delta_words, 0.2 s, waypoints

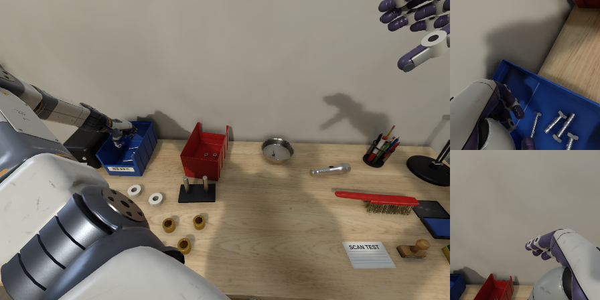R 202 51 259, -68 64 36, 25 -26 93, 96, tips 15 -12 123, 21 106 124, 4 106 125, -13 107 122, -28 104 102. L -417 542 641, -16 98 10, -46 1 -89, 14, tips 17 -26 107, 17 -67 108, 6 -44 74, -10 -40 66, -21 -39 60. Base. Camera 649, 0 68 74, 100 0 0

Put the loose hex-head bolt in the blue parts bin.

R right 0 L right 14 up 38 near 28 tipaway 3 open 11t499509501i499492500m499500500r500500500l501500499
